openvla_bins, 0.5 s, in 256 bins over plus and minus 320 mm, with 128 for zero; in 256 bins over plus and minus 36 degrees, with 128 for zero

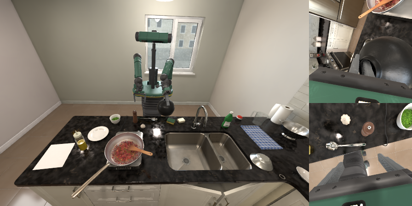R -176 -26 1370, -3 84 54, -100 -3 -2, 110. L 120 14 1019, 12 97 -20, -16 22 96, 10. Base. Camera 974, 3 -84 -54

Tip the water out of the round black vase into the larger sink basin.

128 128 128 128 128 128 255 128 128 128 128 128 128 0 131 151 128
